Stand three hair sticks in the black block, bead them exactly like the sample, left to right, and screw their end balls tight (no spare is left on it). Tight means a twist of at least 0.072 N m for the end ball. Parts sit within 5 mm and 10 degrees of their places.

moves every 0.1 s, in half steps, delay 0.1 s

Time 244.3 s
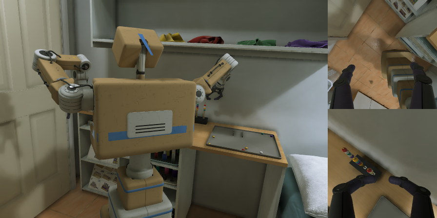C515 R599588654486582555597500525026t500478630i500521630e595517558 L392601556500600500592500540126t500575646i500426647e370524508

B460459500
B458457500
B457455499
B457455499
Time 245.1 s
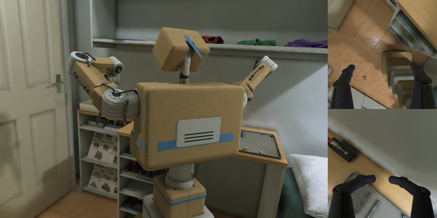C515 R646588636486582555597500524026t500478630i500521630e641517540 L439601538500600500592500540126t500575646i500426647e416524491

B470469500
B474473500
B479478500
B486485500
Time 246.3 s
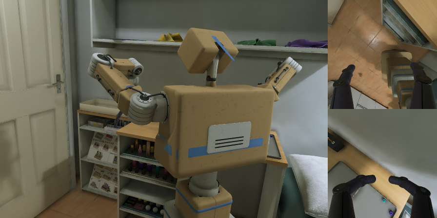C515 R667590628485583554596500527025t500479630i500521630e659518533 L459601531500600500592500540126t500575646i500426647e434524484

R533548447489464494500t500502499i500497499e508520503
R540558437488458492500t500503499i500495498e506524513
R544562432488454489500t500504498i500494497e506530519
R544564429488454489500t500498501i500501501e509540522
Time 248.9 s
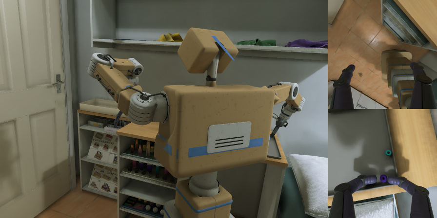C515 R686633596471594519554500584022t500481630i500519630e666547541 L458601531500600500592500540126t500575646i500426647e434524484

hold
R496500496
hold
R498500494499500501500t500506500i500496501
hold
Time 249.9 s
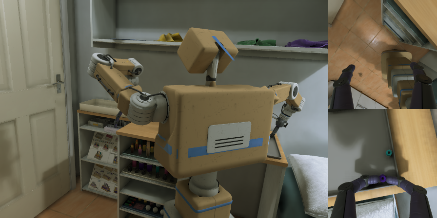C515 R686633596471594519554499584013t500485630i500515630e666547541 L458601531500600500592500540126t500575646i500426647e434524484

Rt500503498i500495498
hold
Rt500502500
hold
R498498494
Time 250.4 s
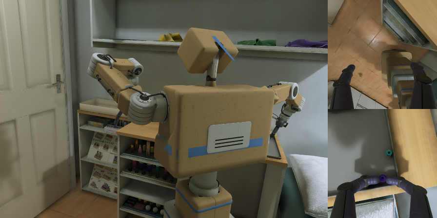C515 R686633596471594519554500584012t500487629i500515629e666547541 L458601531500600500592500540126t500575646i500426647e434524484

R498496494
R498494494
hold
Rt500502499i500495499
Ri500496499
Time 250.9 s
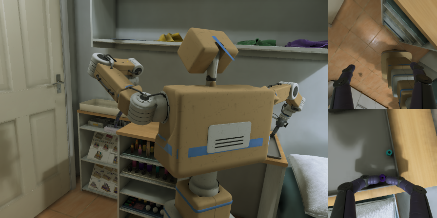C515 R686633596471594518554500584011t500486630i500514630e666546541 L458601531500600500592500540126t500575646i500426647e434524484

R497492497t500501499i500497499
R497486497
R497478497t500502499
R496472496i500497499
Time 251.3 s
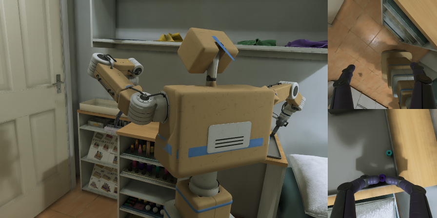C515 R685631596471594518554500584011t500486630i500514630e666545541 L458601531500600500592500540126t500575646i500426647e434524484

R499460496
R499444496e499488499
R497442497e499490499
R496456496i500496498
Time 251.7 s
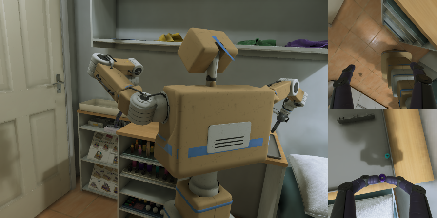C515 R686622596471594518554500584011t500486630i500514630e665541540 L458601531500600500592500540126t500575646i500426647e434524484

R496472496t500503499i500495498
R498486494t500502499i500496498
hold
hold
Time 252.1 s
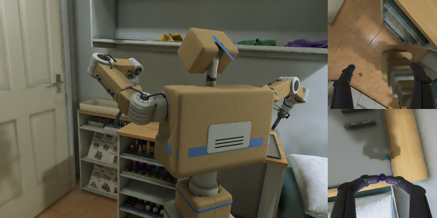C515 R685619595471594518554500584011t500486630i500514630e665540540 L458601531500600500592500540126t500575646i500426647e434524484

hold
B501501500
B505505500
B512512500
B518519500
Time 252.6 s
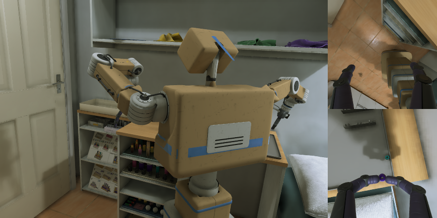C515 R684619596471594518554500584011t500486630i500514630e662539541 L457601532500600500592500540126t500575646i500426647e430524486

B524525500
B530531501
B534535501
B539540501
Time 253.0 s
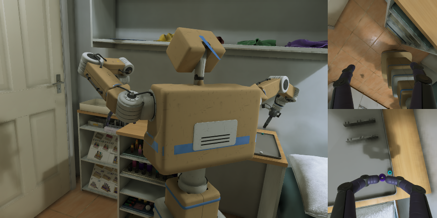C515 R669619602471594518554500584011t500486630i500514630e646539547 L442601537500600500592500540126t500575646i500426647e414524491

B543544501
B546547501
B547548500
B548550500
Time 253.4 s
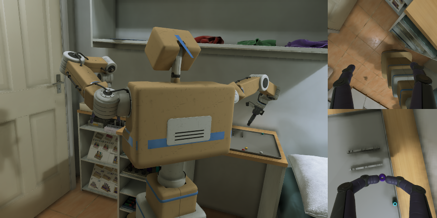C515 R644619611471594518553500585011t500486630i500514630e621540557 L417601546500600500591500540126t500575646i500426647e389524500

B548550501
B547548501
B546547501
B544545501
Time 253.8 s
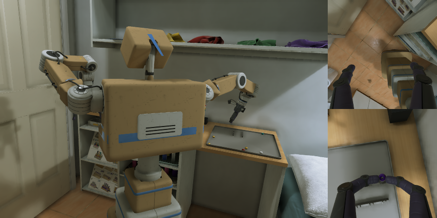C515 R617619621471594518553500585011t500486630i500514630e594540567 L390601556500600500591500541126t500575646i500426647e362524510

B539540501
B535536501
B530531500
B524525500
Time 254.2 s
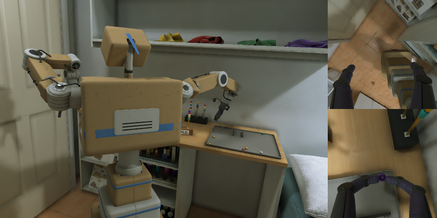C515 R595619630471594518553500585011t500486630i500514630e574540574 L368601564500600500591500541126t500575646i500426647e342524517

B519519500
B512513500
B506506500
hold
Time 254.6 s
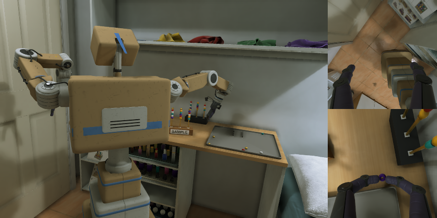C515 R585619633471594518553500585011t500486630i500514630e566540577 L359601567500600500591500541126t500575646i500426647e335524520

hold
hold
hold
R497482497
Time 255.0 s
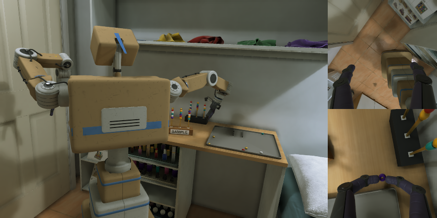C515 R586619633471594518553500585011t500486630i500514630e566540577 L359601567500600500591500541126t500575646i500426647e335524520

R497466497500502500500
R497442500500508500500
R497420505500516500500
R496404514500526500500
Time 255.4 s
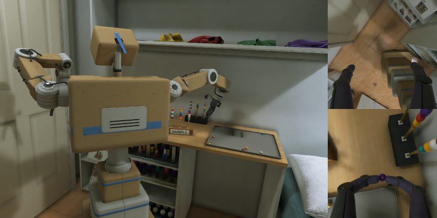C515 R586611634471594519557500582011t500486630i500514630e565533576 L359601567500600500591500541126t500575646i500426647e335524520

R496404520500536500500i500495498
R495414531500552500500t500503498i500495497
R495436539500562500500t500504498i500494496
R495458558500560500500i500493496
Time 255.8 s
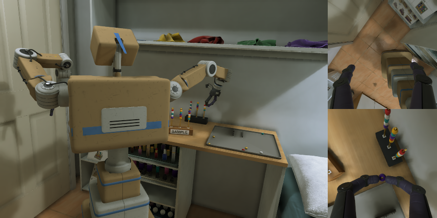C515 R585593640479594527579500561011t500486630i500513630e559522575 L359601567500600500591500541126t500575646i500426647e335524520

R495480569501546499500t500505498
R497492559500528497500t500505497i500492496
R496496538501516499500
R498500515
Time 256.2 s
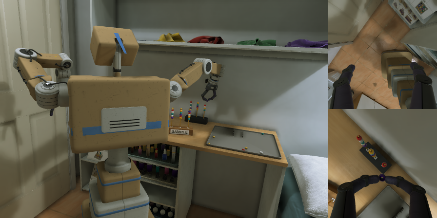C515 R585589653488594531593500536011t500486630i500513630e556525580 L359601567500600500591500541126t500575646i500426647e335524520

R498502504501502499500t500504498i500494498
R499504499t500502499i500496499
R499502499
R499502496i500496498
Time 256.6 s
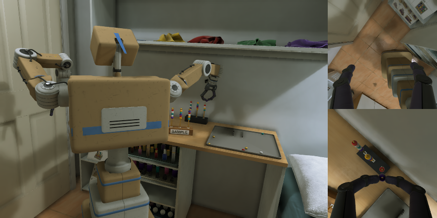C515 R585591655489594532594500534011t500486631i500513631e556526581 L359601567500600500591500541126t500575646i500426647e335524520

R499500496
hold
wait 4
R496496496
hold
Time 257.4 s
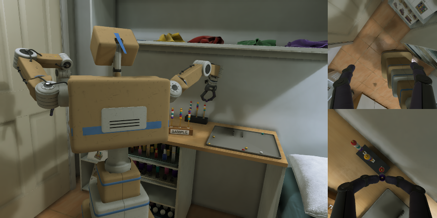C515 R585591655489594532594500534011t500486631i500513631e556526581 L359601567500600500591500541126t500575646i500426647e335524520

R496496496
hold
hold
R497496500
R496498504
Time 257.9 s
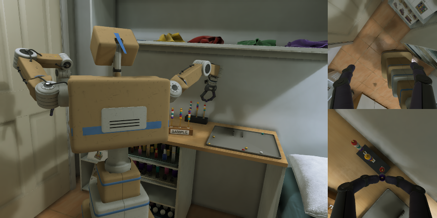C515 R584591655489594532594500534011t500486631i500513631e556526581 L359601567500600500591500541126t500575646i500426647e335524520

R493500507
R491502508
R494502505
R497504503
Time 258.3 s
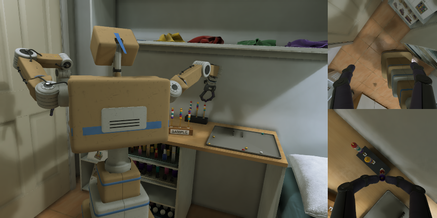C515 R583592657489594532594500534011t500486631i500513631e556528582 L359601567500600500591500541126t500575646i500426647e335524520

R497504500
R497504497
R497506497
R497510497
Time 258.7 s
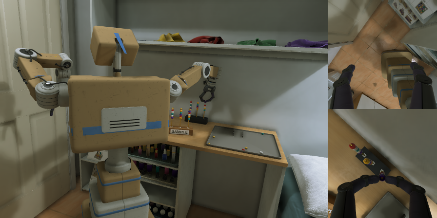C515 R583594658489594532594500534011t500486631i500513631e556529583 L359601567500600500591500541126t500575646i500426647e335524520

R499512496
R499514496
R499512496
R497508497
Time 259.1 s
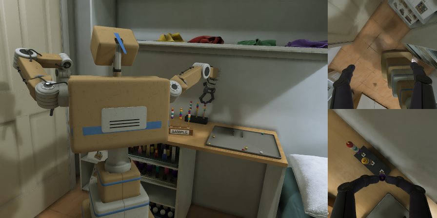C515 R583597658489594532594500534011t500486631i500513630e556530584 L359601567500600500591500541126t500575646i500426647e335524520

hold
Rt500503499
Rt500504498i500495497
Ri500494497
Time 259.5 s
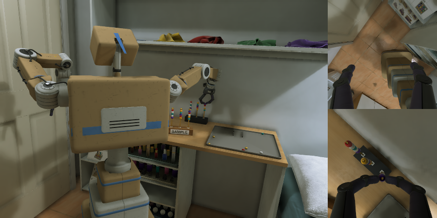C515 R583598658489594532594500534011t500486630i500513630e556531584 L359601567500600500591500541126t500575646i500426647e335524520

Rt500505498i500493496
Ri500492496
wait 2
Rt500502499i500496498
Rt500499500i500501500
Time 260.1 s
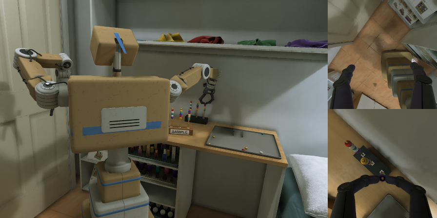C515 R583598658489594532594500534011t500486630i500514630e556531584 L359601567500600500591500541126t500575646i500426647e335524520

Rt500497500i500502500
Rt500495500i500505500
Rt500493501i500507500
R498496494t500495500
